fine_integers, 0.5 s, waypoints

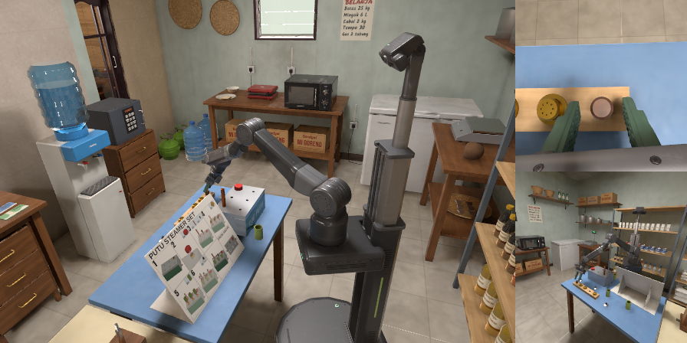R 594 -573 71, 47 -17 -87, -35 -94 0, 44. Base. Camera 368 1012 998, -3 -88 -47, -100 6 -4
59443,-57303,7114,29054,-5238,7726,4385,0,0,0

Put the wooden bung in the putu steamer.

59894,-57428,4759,29019,-5251,7769,4385,1,-3,-1
